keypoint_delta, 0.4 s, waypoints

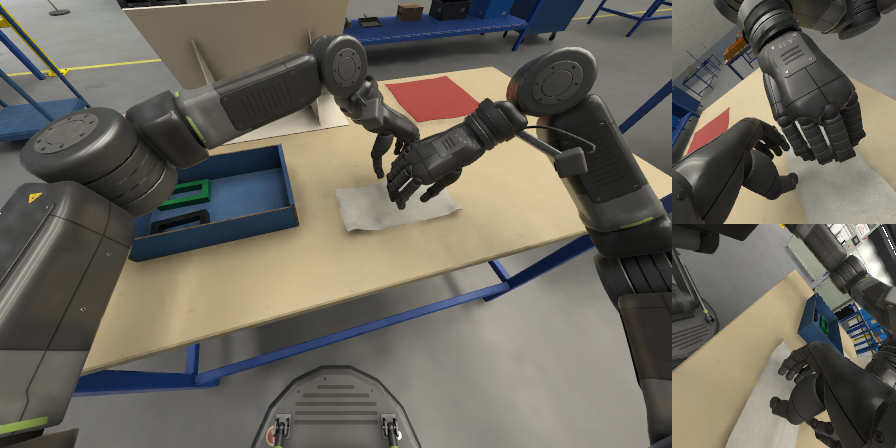R 146 319 279, -8 99 12, -96 -4 -26, 34, tips 15 22 124, 21 72 126, 4 72 126, -13 72 122, -27 74 109. L 117 318 358, 7 100 -7, -97 5 -26, 34, tips 15 -23 125, 21 -72 125, 4 -72 125, -13 -72 122, -28 -74 109. Base. Head 0 39. Camera 371, 0 82 57, 100 0 0

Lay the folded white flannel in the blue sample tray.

R497511499505500499496499500t500498500i500501500m500501500r500501500l500502500 L504512500494500500504499499t500502500i500499500m500499500r500499500l500499500 B500500500
